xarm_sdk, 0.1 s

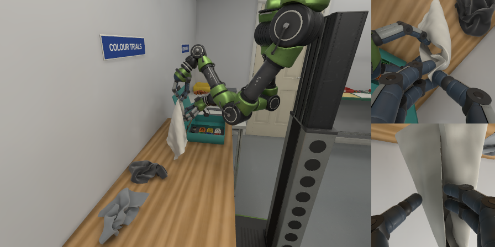R 504 -35 1118, 75 39 -53, -46 89 0, 28, tips 0 -23 145, 12 22 147, -12 22 146. L 516 -20 1231, 13 -3 -99, 86 51 10, 0, tips 0 5 145, 12 -5 148, -12 1 146. Base. Camera 276 944 1494, 20 -90 -38, -98 -21 0
right.set_servo_cartesian([504.1, -34.8, 1118.5, 179.7, 58.1, -152.8])
right.set_gripper_position(189)
right.move_thumb(0.0, -23.3, 145.3)
right.move_index(11.5, 21.7, 146.5)
right.move_middle(-11.5, 22.0, 146.4)
left.set_servo_cartesian([516.4, -19.6, 1231.1, 174.3, 5.4, 120.1])
left.set_gripper_position(0)
left.move_thumb(0.0, 5.4, 145.5)
left.move_index(11.5, -5.3, 148.0)
left.move_middle(-11.5, 1.1, 145.6)
base.move(0.0, 0.0, 0.0)

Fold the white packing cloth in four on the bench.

right.set_servo_cartesian([506.0, -33.9, 1092.9, 179.8, 58.2, -152.8])
right.set_gripper_position(190)
right.move_thumb(0.0, -23.0, 145.5)
right.move_index(11.5, 22.0, 146.6)
right.move_middle(-11.5, 22.3, 146.4)
left.set_servo_cartesian([516.0, -19.8, 1231.3, 174.3, 5.4, 120.1])
left.set_gripper_position(2)
left.move_thumb(0.0, -15.7, 133.6)
left.move_index(11.5, 14.7, 137.5)
left.move_middle(-11.5, 15.0, 137.6)
base.move(-0.1, 0.2, 0.0)
